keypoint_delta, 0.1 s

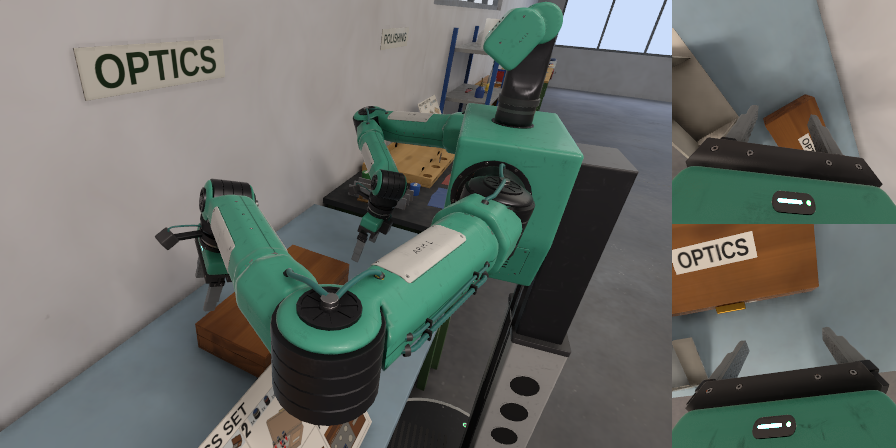R 119 605 972, -20 98 10, 46 0 89, 110. L -221 497 621, -29 95 10, -41 -22 88, 74. Base. Camera 829, 3 48 88, 100 -6 0

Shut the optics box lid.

done
